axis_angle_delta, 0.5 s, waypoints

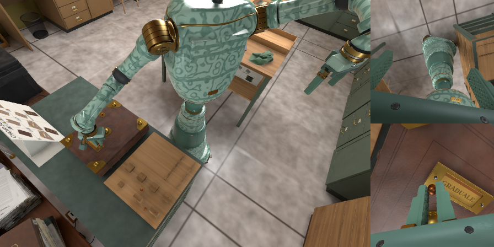R 93 -615 123, 0 0 -100, -26 -96 0, 12. L 444 195 599, 1 0 -100, 0 -100 0, 110. Base. Camera 638 -447 1008, -46 29 -84, 41 91 8

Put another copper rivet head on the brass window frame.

right position: 0.4 -0.9 -1.7; rotation: -0.98 -0.07 -0.17 0.2; gripper: 0.0
left position: 0.0 0.0 0.0; rotation: -0.66 -0.70 0.25 0.1
base: 0.0 0.0 0.0
